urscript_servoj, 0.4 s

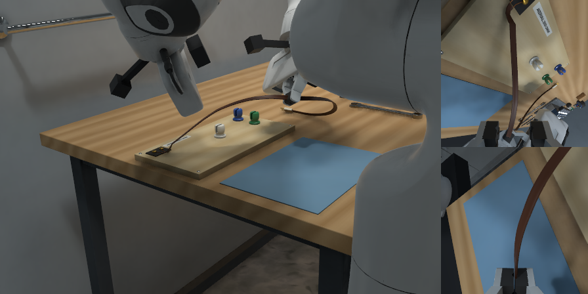R joints 12 22 32 124 52 37 -71, 439 89 107, -29 60 -75, 85 -19 -49, 1. L joints -92 28 96 151 13 20 48, 518 256 141, 17 -55 -82, 81 -40 43, 26. Camera -117 737 341, 71 -61 -36, -66 -75 -4
servoj([0.2059, 0.3844, 0.5636, 2.1636, 0.9096, 0.6498, -1.2374]) # right
rq_move(252) # right
servoj([-1.6089, 0.4969, 1.6730, 2.6429, 0.2260, 0.3527, 0.8346]) # left
rq_move(171) # left

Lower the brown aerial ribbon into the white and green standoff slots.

servoj([0.2772, 0.3715, 0.4156, 2.0875, 0.5164, 0.7072, -1.1180]) # right
rq_move(255) # right
servoj([-1.3904, 0.3347, 1.5677, 2.5419, 0.3903, 0.4060, 1.0724]) # left
